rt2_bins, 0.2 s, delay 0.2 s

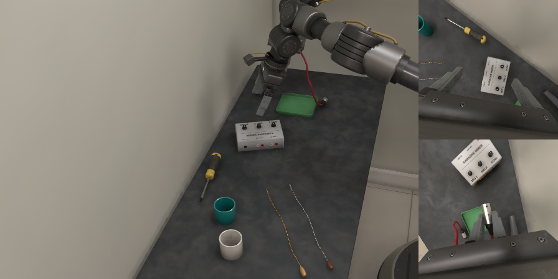R 696 -103 1008, 16 16 -97, 98 -9 15, 17. L 711 108 1015, 35 15 -93, 39 -92 0, 110. Camera 320 1376 1906, 32 -72 -61, -93 -35 -8

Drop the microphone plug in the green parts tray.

0 126 123 109 125 129 151 255 128 128 128 128 128 128 0
